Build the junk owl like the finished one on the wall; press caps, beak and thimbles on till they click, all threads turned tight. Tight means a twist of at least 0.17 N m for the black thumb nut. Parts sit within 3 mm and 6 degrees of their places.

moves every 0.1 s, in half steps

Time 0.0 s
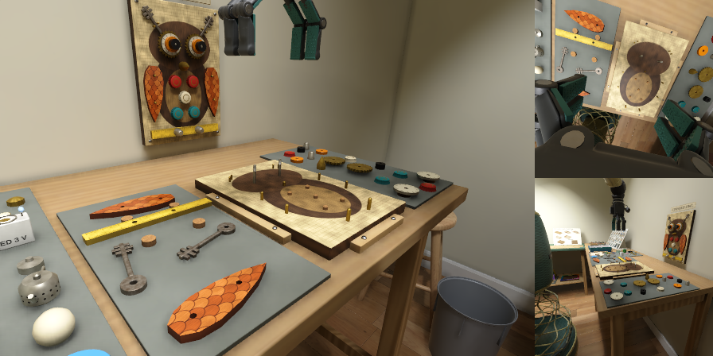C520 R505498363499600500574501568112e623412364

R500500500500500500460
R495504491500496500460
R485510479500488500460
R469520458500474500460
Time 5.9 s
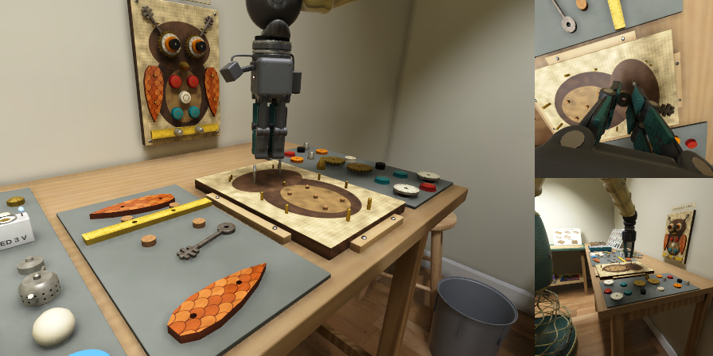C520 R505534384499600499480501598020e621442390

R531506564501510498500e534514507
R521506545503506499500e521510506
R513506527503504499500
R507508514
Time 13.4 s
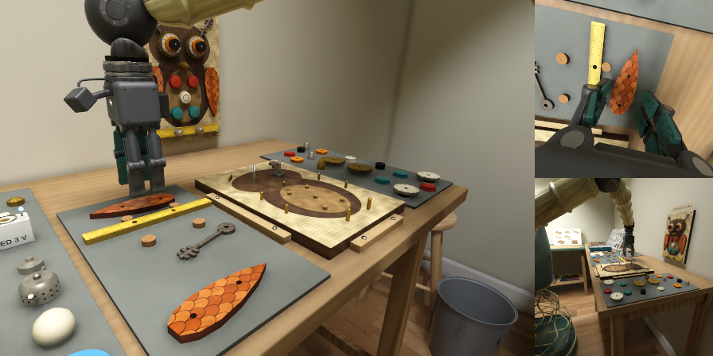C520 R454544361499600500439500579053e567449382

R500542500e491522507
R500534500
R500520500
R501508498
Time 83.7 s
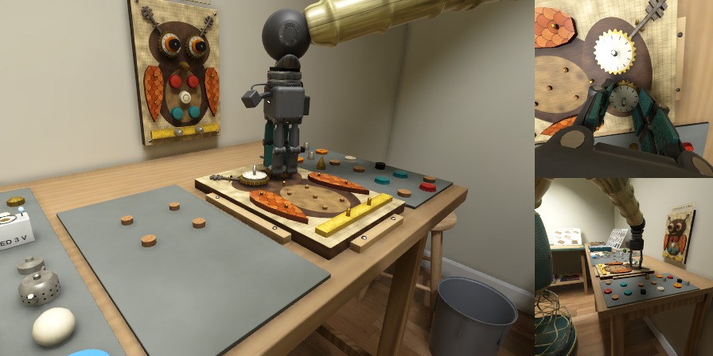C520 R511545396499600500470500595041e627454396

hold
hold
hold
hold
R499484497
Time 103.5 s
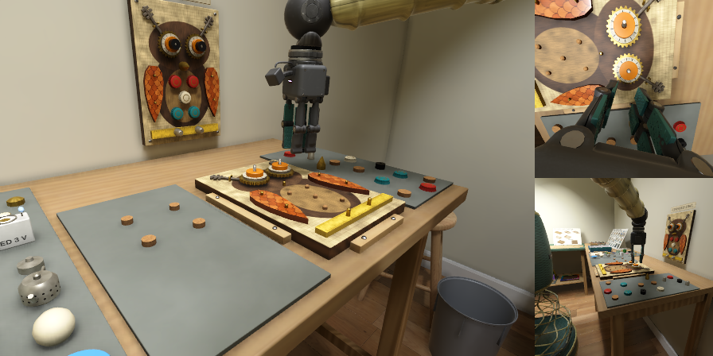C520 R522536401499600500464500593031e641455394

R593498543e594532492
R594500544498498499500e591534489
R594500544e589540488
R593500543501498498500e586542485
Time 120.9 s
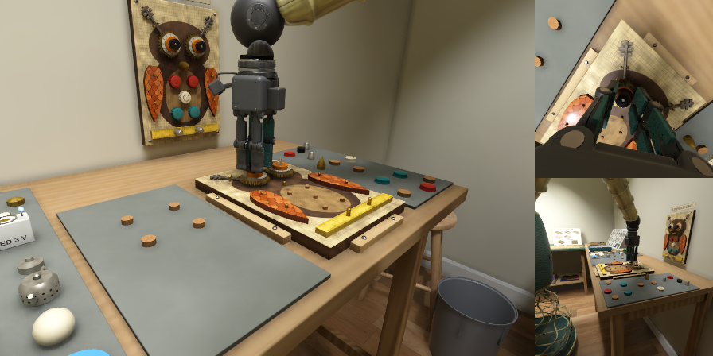C520 R498541384500600499540501592028e609435385

R498502499500392500500
R501500498500392500500e517544528
R499500497500392500500
R500500500500392500500e512540524
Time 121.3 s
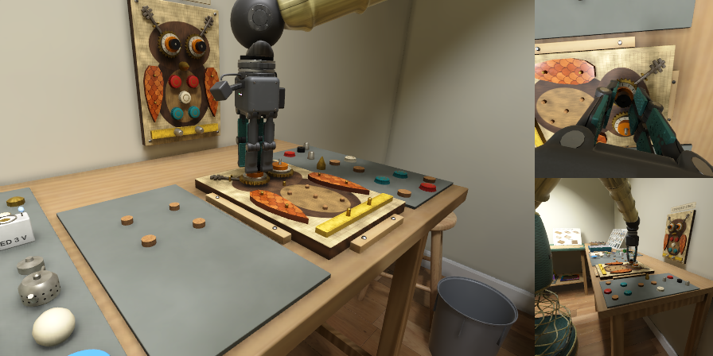C520 R498541384500600500451500587028e612445391

R498500499500394500500
R498500499500396500500e510536519
R499500497500396500500
R500500500500398500500e509534516
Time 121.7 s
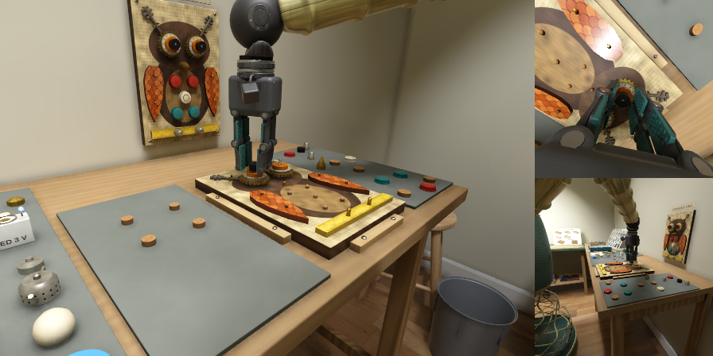C520 R498541384499600500403500526028e614452395

R501500498500398500500
R500500500500398500500e507528514
R498500499500396500500
R499500497498396499471e504528512
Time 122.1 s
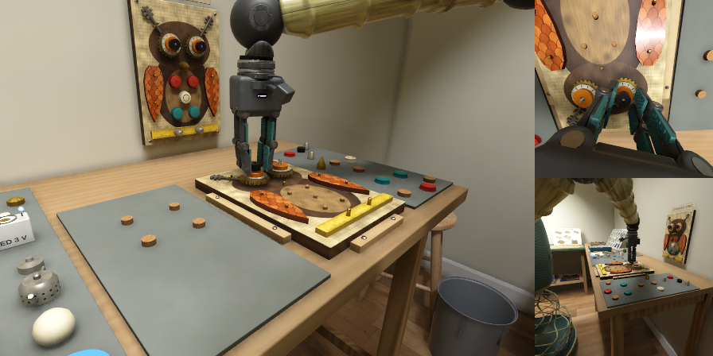C520 R498541384499600500413499450028e615459398

R501500498500430500500
R500500500500482500500
R500500500500536500500e499494497
R500500500500578500500
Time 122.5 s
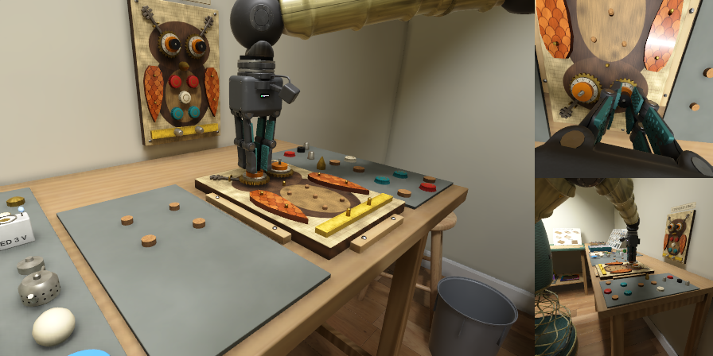C520 R498541384500600499418499443018e616460399

R500500500500598500500e496476490
R500500500500602500500
R500500500500604500500e494472487
R500500500500604500500
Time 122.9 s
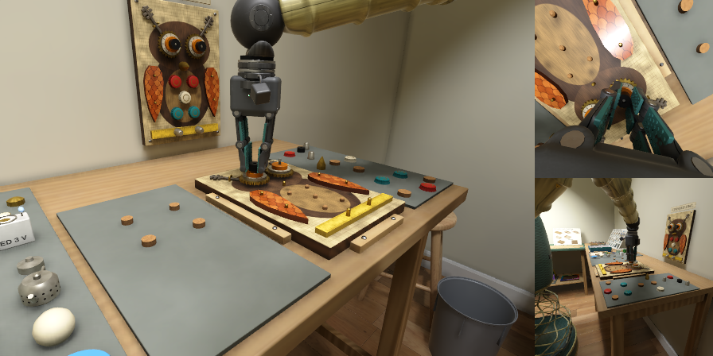C520 R498541384499600499401499516018e615454396

R499500502500604500500e493470484
R499500502500604500500
R499500502500604500500e490468483
R499500502501606498500
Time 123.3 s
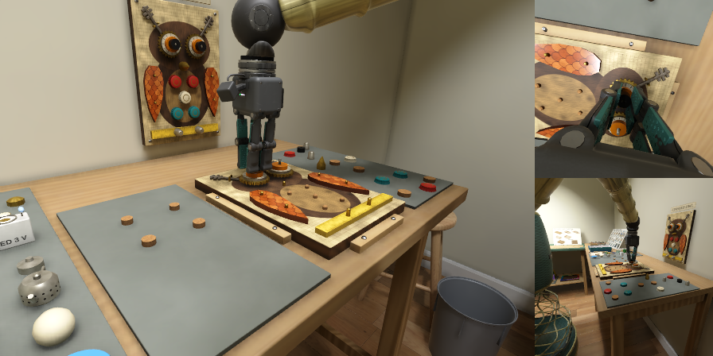C520 R498542384499600499450500586018e613447393

R499500502501608498500e487464478
R499500502501608498500
R499500502501608498500e483458472
R499500502500610500500
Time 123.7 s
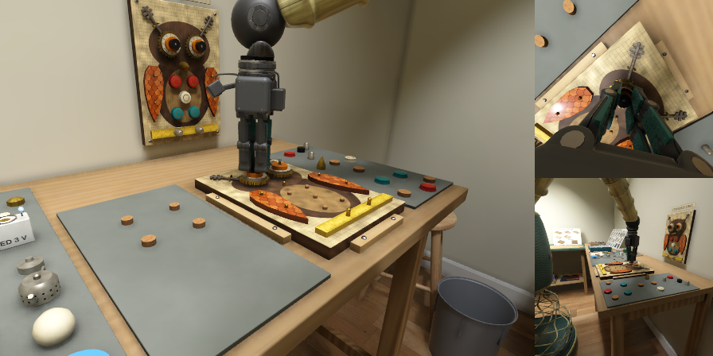C520 R498542384499600499529501596018e610439387

R499500502500610500500e480454468
R499498502501608498500
R499498502501608498500e475452460
R499498502500610500500
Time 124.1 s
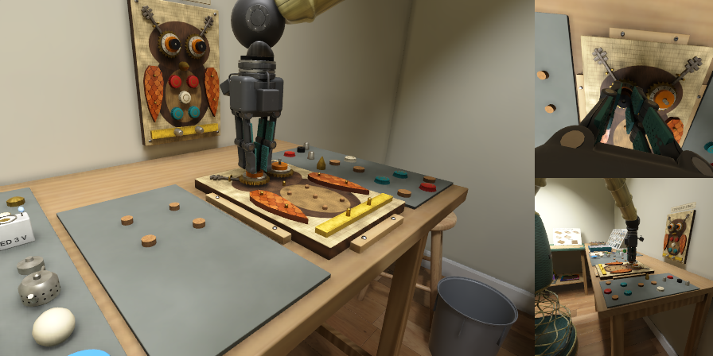C520 R498542384499600499590501544018e606429380

R499498502500610500500e469450453
R499498502501608498500
R499498502501608498500e462452444
R501498503501610498500
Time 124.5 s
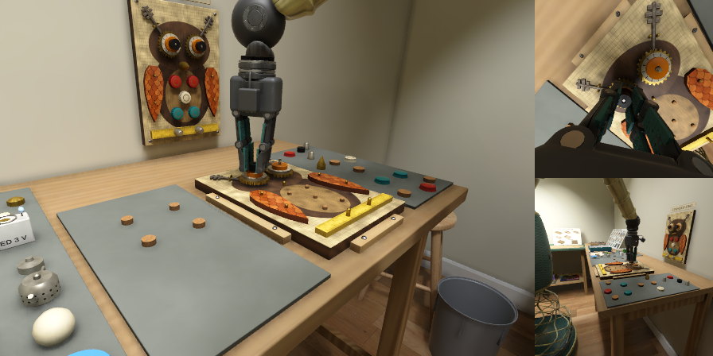C520 R498542384499600499593501464018e599418369

R501498503501608498500e455452435
R499496502501608498500
R499496502501610498500e446458429
R499496502501610498500
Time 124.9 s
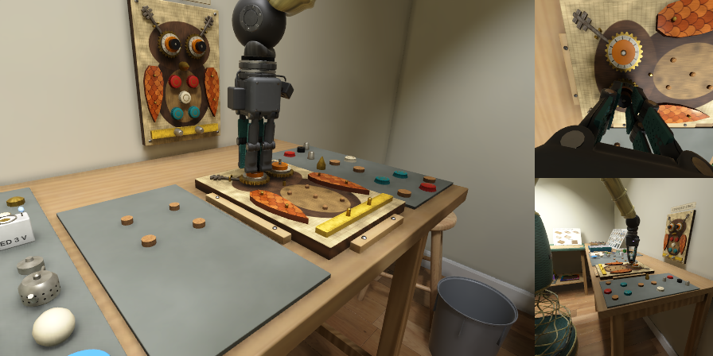C520 R498542384499600499536499407018e588409355

R499496502501594498500e449470434
R499496502501554498500
hold
hold
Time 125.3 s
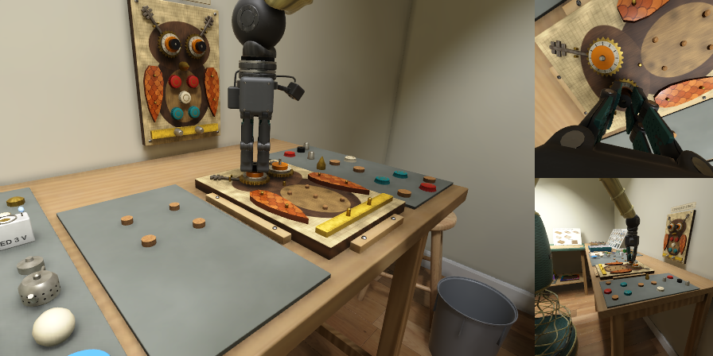C520 R498542384499600499503499400018e582405346

R499496502501452498510
R499496502501406498500e547526560
R499498502500390500500
R500502500500388500500e555542573
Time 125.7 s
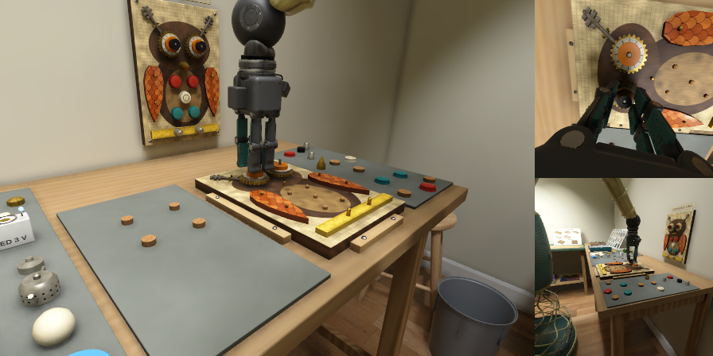C520 R498542384499600499563500423028e589410356

R499500497500388500500
R500500500500390500500e547548566
R500500500500390500500
R498502499500390500500e539552559
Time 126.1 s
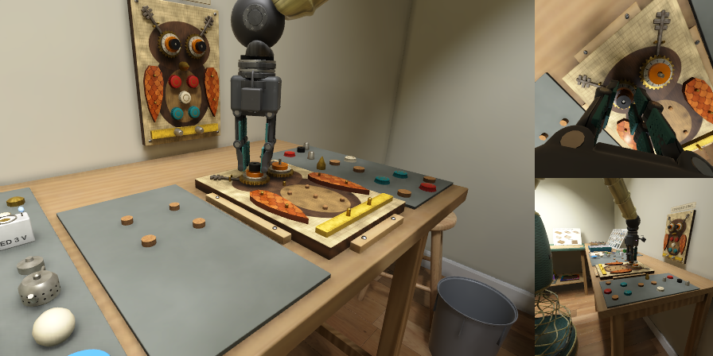C520 R498542384499600500600501496028e599420370

R499502497500390500500
R501500498500390500500e531552551
R501500498500392500500
R500502500500390500500e524552542
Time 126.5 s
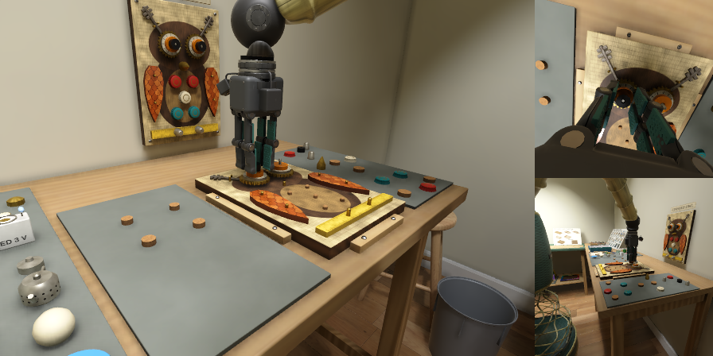C520 R498542384499600500570501571028e607430381

R498502499500390500500
R498500499500390500500e519548533
R499498497500392500500
R501500498500394500500e514544529
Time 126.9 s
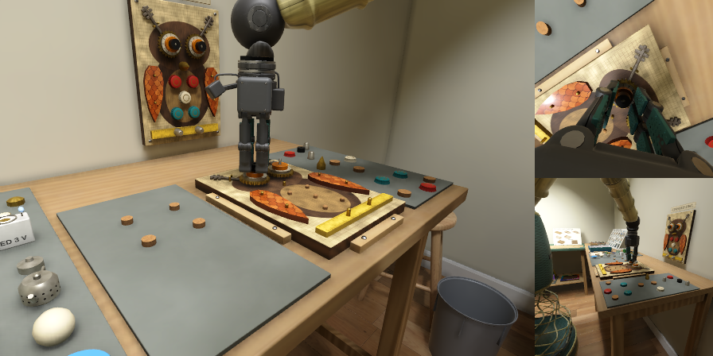C520 R498542384499600500506500600028e611441388

R499500497500396500500
R500502500500396500500e510540523
R498500499500394500500
R500500500500394500500e510536519
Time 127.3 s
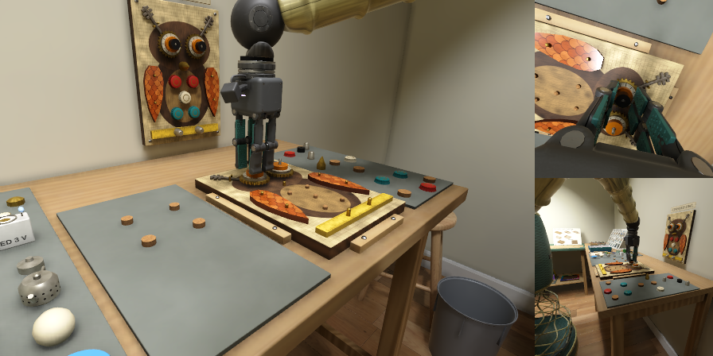C520 R498542384499600500432500574028e613449393

R499500497500396500500
R501500498500396500500e504536517
R501500498500394500500
R500502500500394500500e505532515
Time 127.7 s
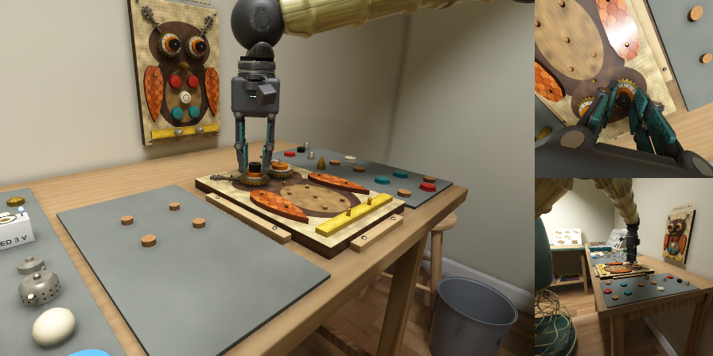C520 R498542384499600499400499503028e615456397

R498500499500396500500
R498500499500396500500e504528512
R500498500500420500471
R500500500500470500500
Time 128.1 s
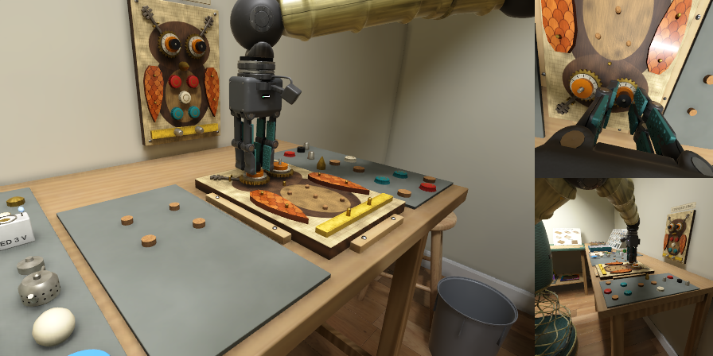C520 R498542384499600499424499435022e616462399

R499500497500524500500
R498500499500570500500e498484493
R498500499500596500500
R498500499500604500500e496476490
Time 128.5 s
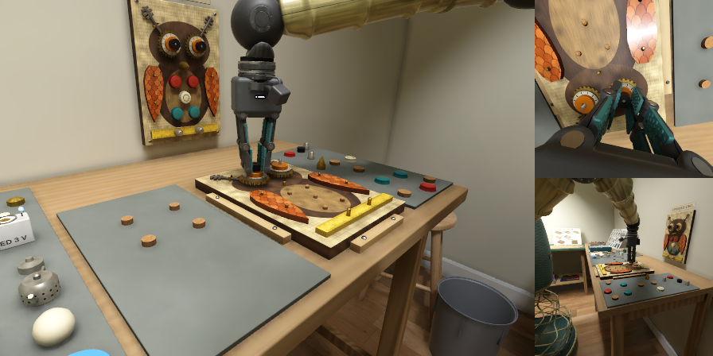C520 R498542384499600499402499483018e615458398

R498498499500604500500
R498498499500604500500e493472486
R498498499500606500500
R498498499500606500500e491468484
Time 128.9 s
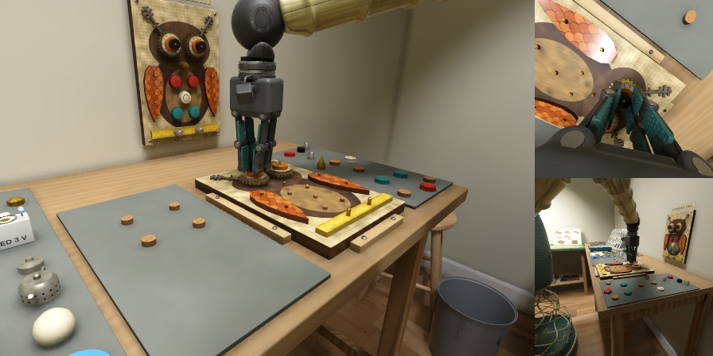C520 R498542384499600499418500558018e614452395

R498498499501604498500
R498498499501606498500e488466480
R498498499500608500500
R497498501500608500500e487462478
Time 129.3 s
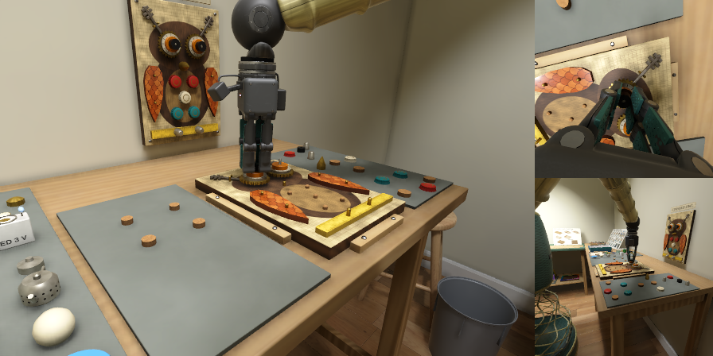C520 R498542384499600499485501599018e612445391

R497498501500610500500
R497498501500610500500e483456472
R499498502500608500500
R499498502500608500500e479456466
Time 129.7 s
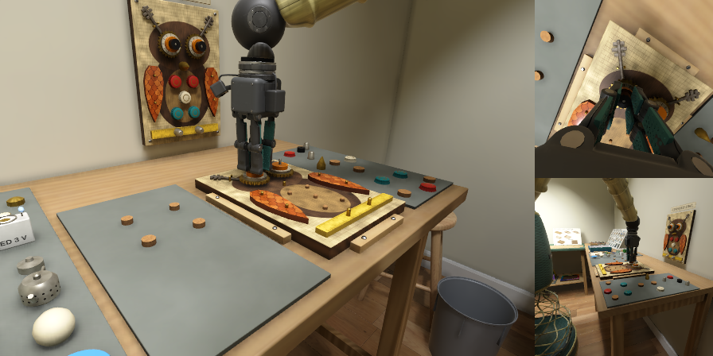C520 R498542384499600499554501584018e609435385

R499498502500610500500
R499498502500610500500e473452459
R499498502500608500500
R499498502500608500500e467452453
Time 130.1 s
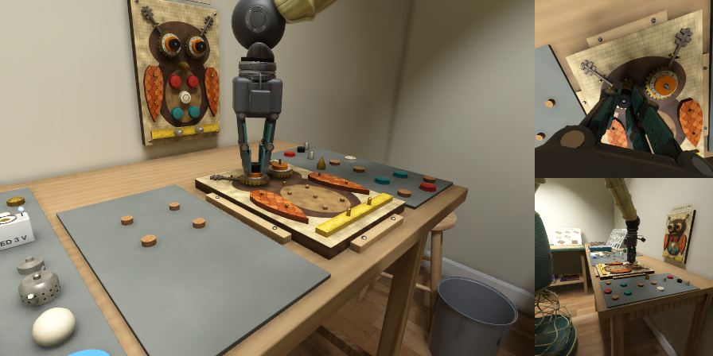C520 R498542384499600499600501508018e603425376

R499496502500610500500
R499496502500610500500e460452443
R499496502501608498500
R499496502501608498500e453456434
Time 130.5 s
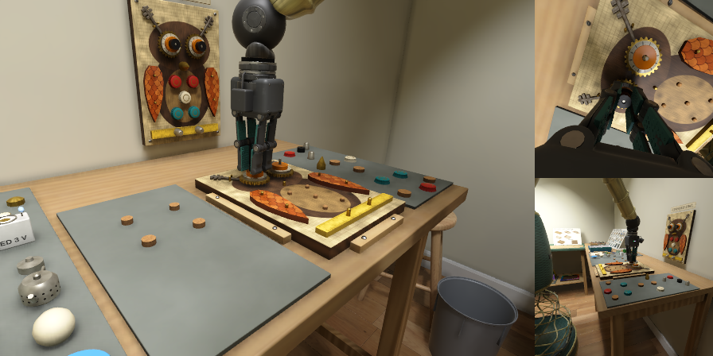C520 R498542384499600499573500432018e595415364

R499496502501610498500
R499496502501610498500e446460429
R499496502501602498500
R499494502501562498500
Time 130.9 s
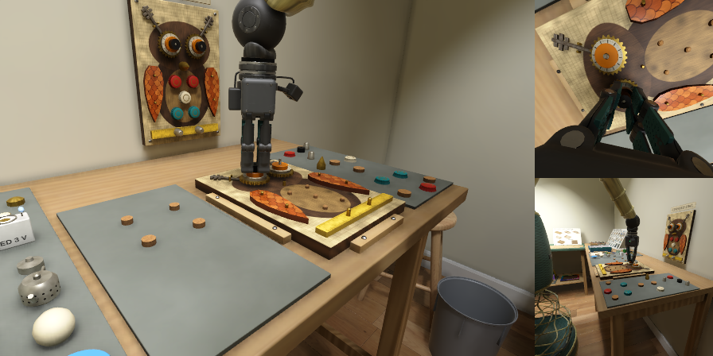C520 R498543384499600499506499400018e584407350

R499494502501522498500
hold
hold
R499496502500452500510e527514534
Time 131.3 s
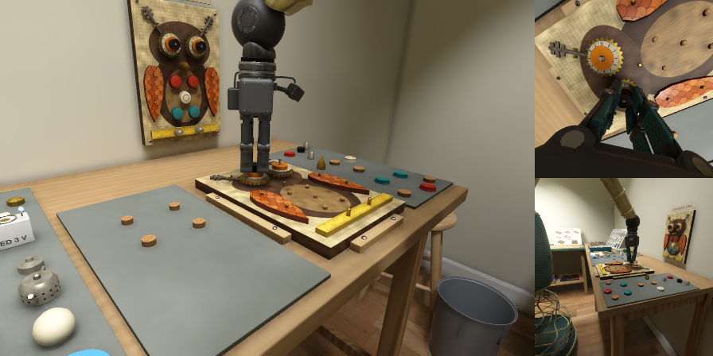C520 R498543384499600499506499400019e582406348

R499496502500406500500e550528563
R501500503500388500500e556538572
R500502500500388500500e552542570
R499500497501390498500e548546569
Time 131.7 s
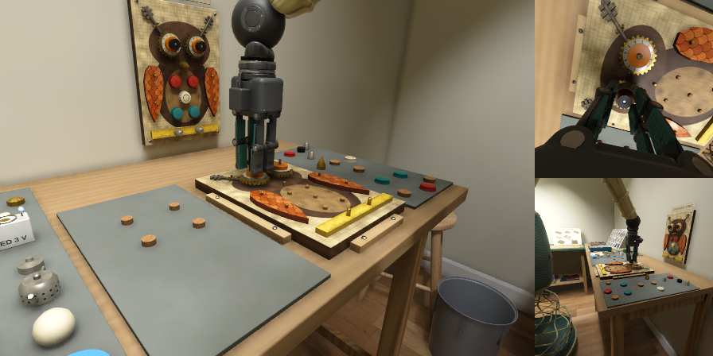C520 R498542384499600499578500437028e593413362

R501500498500390500500
R500502500500390500500e541550559
R498500499500390500500
R498500499500390500500e533552552
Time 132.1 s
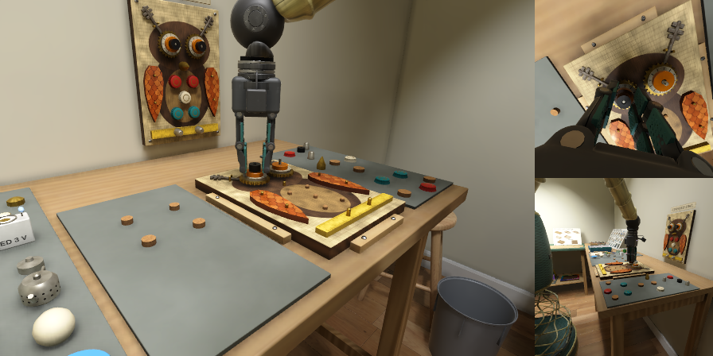C520 R498542384499600499599501516028e602423374

R501502498500390500500
R501502498500390500500e528552543
R499500497500390500500
R498500499500390500500e522550537
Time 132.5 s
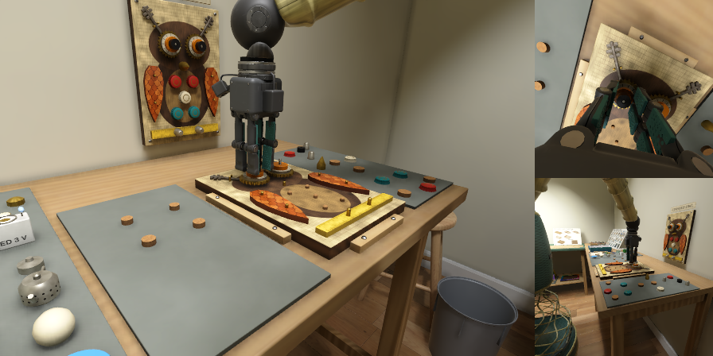C520 R498542384499600500563501578028e608434384

R500500500500390500500
R500502500500392500500e516544530
R499500497500394500500
R499500497500394500500e512540524
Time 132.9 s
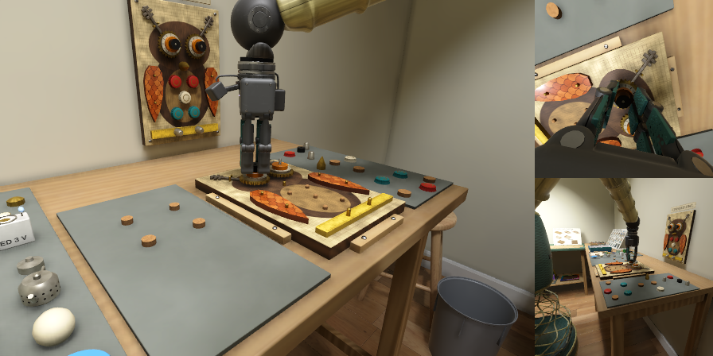C520 R498542384499600500476500597028e612444390

R500500500500394500500
R500502500500396500500e509538521
R498500499500396500500
R499500497500394500500e506534517
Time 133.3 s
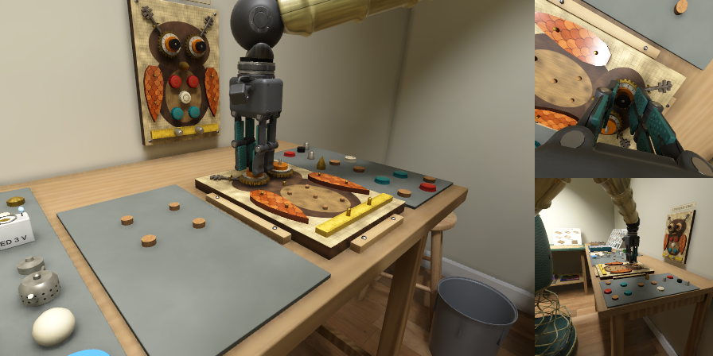C520 R498542384499600499414500551028e614452395

R501500498500394500500
R502500501500396500500e507532516
R498500499500396500500
R498500499500394500500e504530512
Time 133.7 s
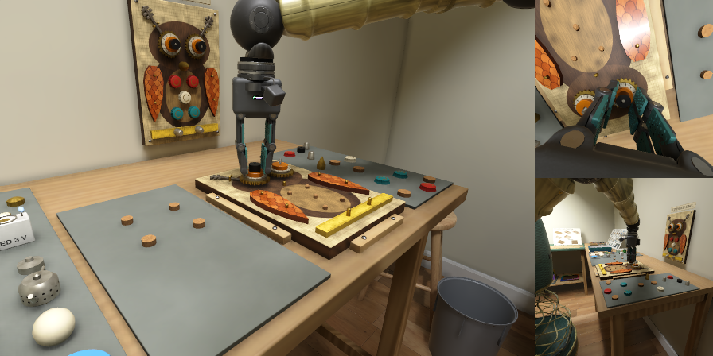C520 R498542384499600499403499474028e615458398

R499500497500394500500
R500500500500420500471e505522509
R500500500500470500500
R500500500500524500500
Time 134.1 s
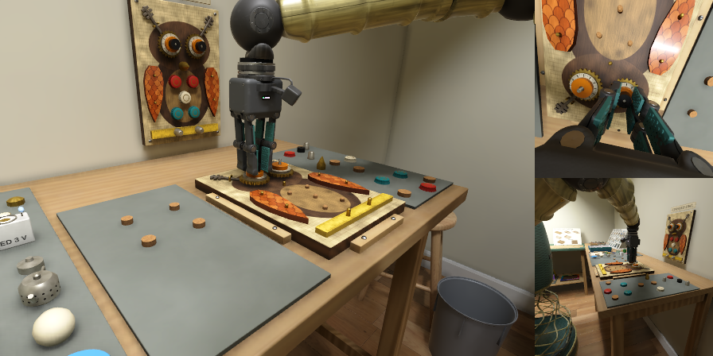C520 R498542384499600499422499437020e616463400

R499498497500572500500e498482493
R499498497500598500500
R499498497500606500500e496474490
R498498499500608500500
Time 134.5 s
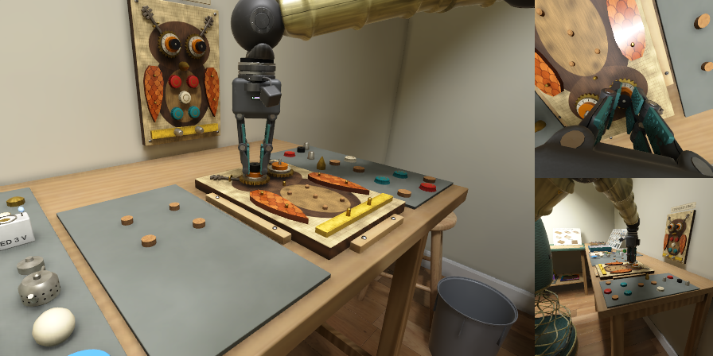C520 R498542384499600499400499504019e615458398

R498498499500606500500e493470486
R498498499500606500500
R498498499500608500500e491468484
R498498499500608500500
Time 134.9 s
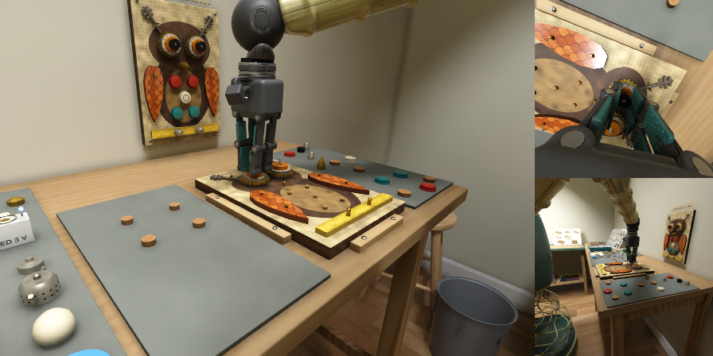C520 R498542384499600499434500575019e614451395

R498498499500606500500e488464480
R497498501500606500500e488464480
R497498501500608500500e487464478
R497498501500608500500
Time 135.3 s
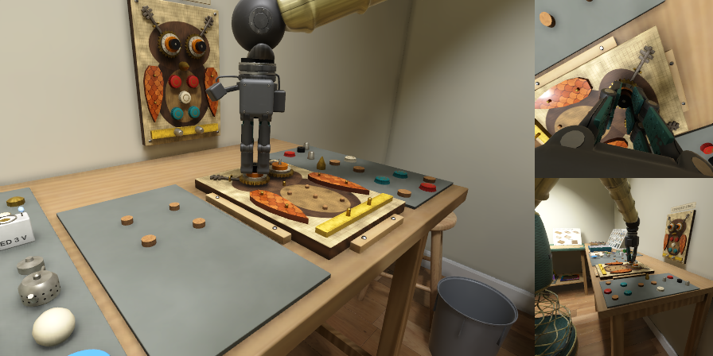C520 R498542384499600499507501600019e612444390

R497498501500606500500e483458472
R497498501500608500500e483458472
R497498501500608500500
R499498502501606498500e478454463
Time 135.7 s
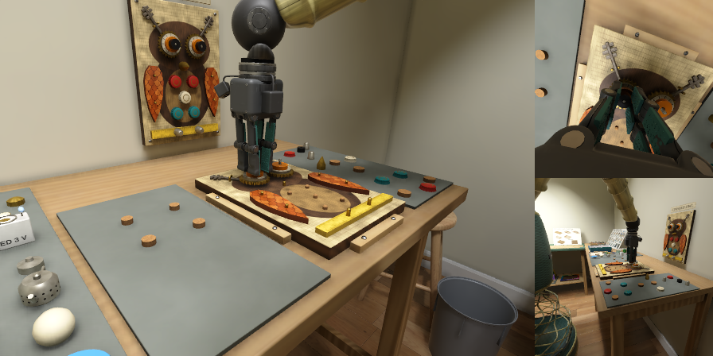C520 R498543384499600499570502571019e608434384

R499496502501606498500
R499496502501608498500e472450457
R499496502503608499500
R499496502501608498500e466450450
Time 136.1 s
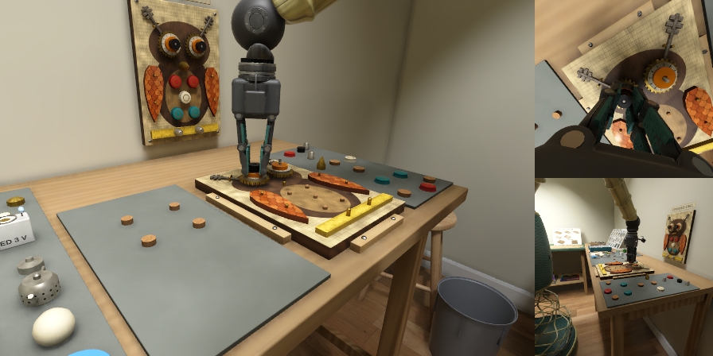C520 R498543384499600499599501489019e602424375

R499496502501606498500
R499496502501606498500e461452441
R501496503501608498500
R501496503501608498500e453454434
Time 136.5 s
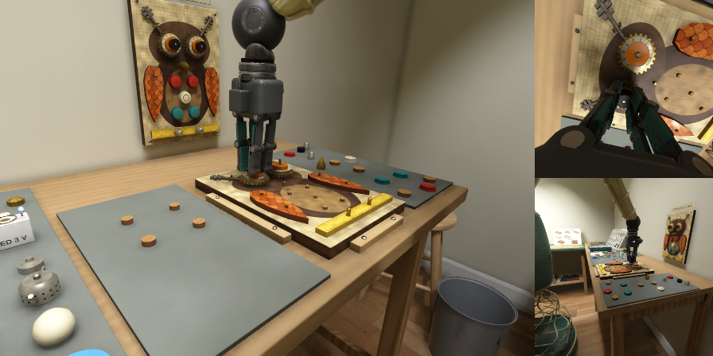C520 R498543384499600498561499421019e594414363

R499496502503606499500
R499494502503588499500e456466442
R499494502503548499500
hold
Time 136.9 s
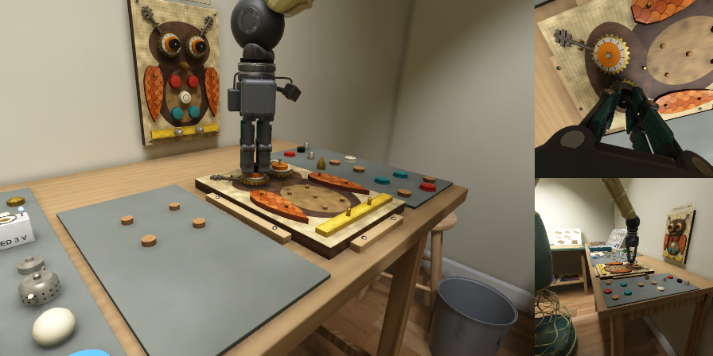C520 R498543384500600499517499401018e586408353

hold
R499496502500460500510
R499496502500416500500e542528551
R499496502500400500500
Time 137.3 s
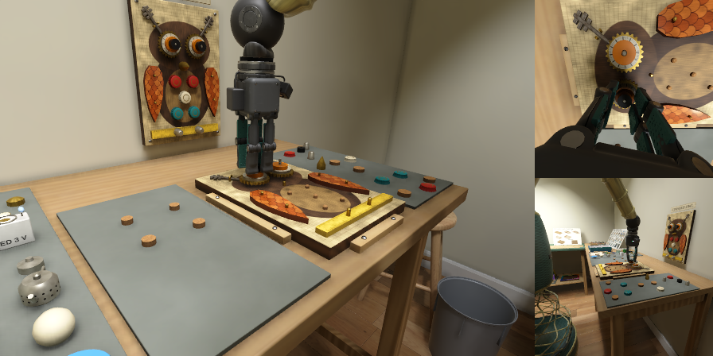C520 R498542384500600499554500416028e590411358

R500500500500398500500e547542562
R499500497500398500500
R502502501500400500500e541548559
R500502500500400500500
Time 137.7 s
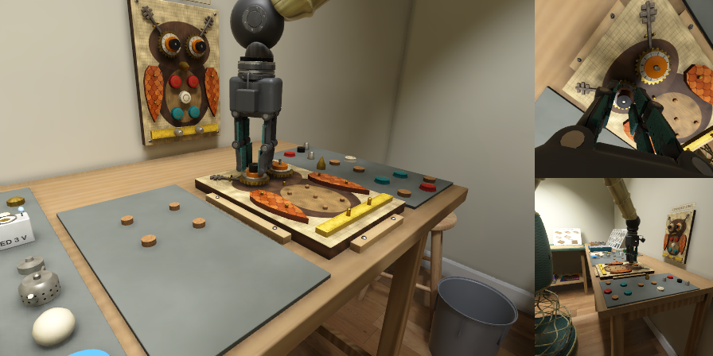C520 R498542384500600500597500477028e599420370

R498502499500408500471e533544547
hold
R500500500500500500500
R499498497500538500500
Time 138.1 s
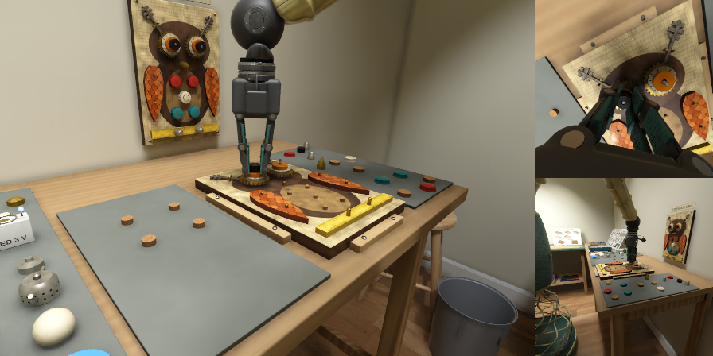C520 R498543384500600500600500501020e603425376

R499498497500556500500
R500498500500540500500
R499498502
R499498502500506500500
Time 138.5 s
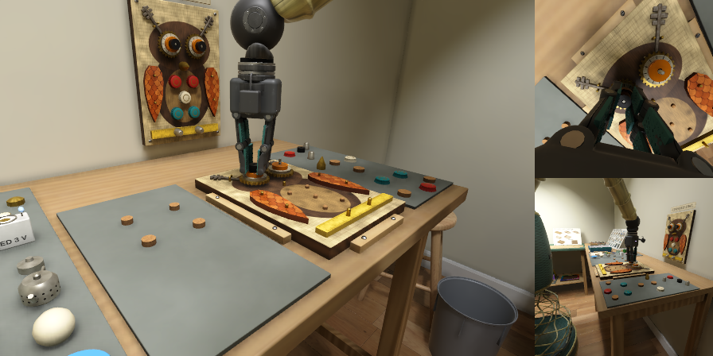C520 R498543384500600499598500479018e600421372

hold
R499498502500504500511
hold
hold
